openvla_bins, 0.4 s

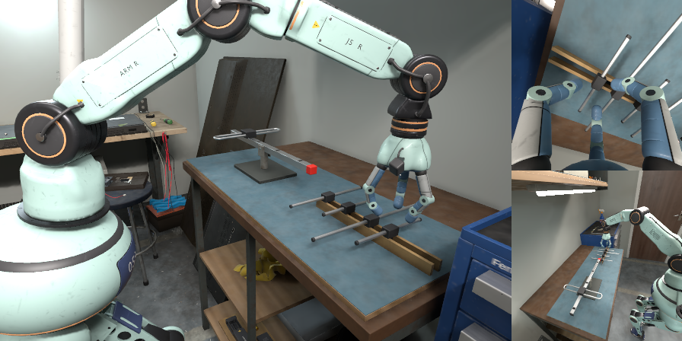R 276 75 646, 0 94 34, -49 -30 82, 50, tips 0 -33 147, 29 16 146, -28 16 147. Base. Camera 396, 0 -94 -35

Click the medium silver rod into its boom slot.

128 144 134 128 128 128 90 128 128 128 128 128 128 128 128 128 128 128 128
